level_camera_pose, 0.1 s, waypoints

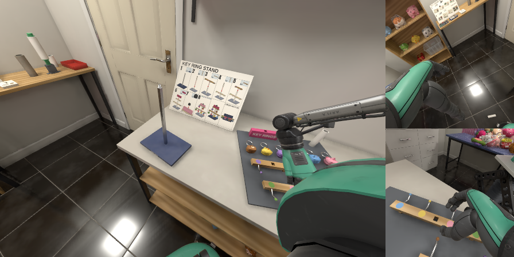R 403 401 200, 45 89 -11, -15 -4 -99, 43, tips 15 18 124, 24 76 125, 6 76 125, -10 40 66, -21 39 59. L -498 100 -121, 11 98 17, 87 -1 -49, 96, tips 15 12 123, 21 -106 124, 4 -106 125, -13 -107 122, -28 -104 102. Base. Head -26 34. Camera 1277, 4 67 74, 100 -7 0
R601600300545589489485496401043t500500500i500500500m500500500r500500500l500500500 L376525220511598517587499451096t500500500i500500500m500500500r500500500l500500500 B500500500 E500500

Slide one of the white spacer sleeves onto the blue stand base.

R601602300545589490486496401043m500499500l500500499 L376525220510598516587499450096 E503499
